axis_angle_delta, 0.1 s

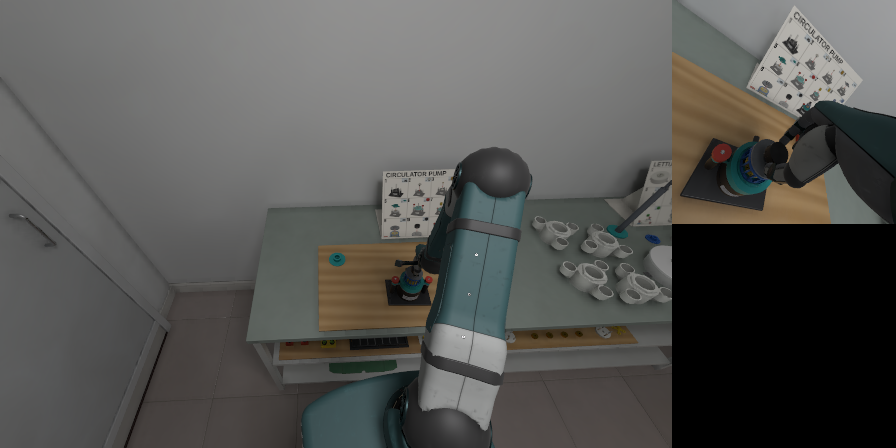R 506 -211 934, 1 0 -100, 89 -46 0, 20, tips 16 22 124, 15 71 125, 7 45 76. Camera 18 159 1739, 67 -12 -73, -18 -98 0

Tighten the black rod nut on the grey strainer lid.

position: 0.0 -0.1 0.0; gripper: 1.6; thumb: -1.6 0.5 0.0; index: 1.6 -0.4 0.0; middle: 0.0 0.0 -0.1
